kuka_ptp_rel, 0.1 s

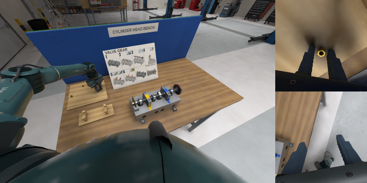R joints 76 80 -39 117 -93 116 62, 376 -418 389, 28 -15 -95, -51 -86 -1, 58. L joints 75 46 -100 56 -87 66 78, 544 404 24, 0 -1 -100, 92 -38 0, 25. Torso joints 462. Base. Head 10 49. Camera 106 14 567, 65 12 -75, 18 -98 0

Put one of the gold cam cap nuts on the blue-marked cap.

L: PTP_REL {A1 0.00, A2 0.02, A3 0.00, A4 0.03, A5 -0.02, A6 0.00, A7 -0.10}
L: GRIP(0.8)
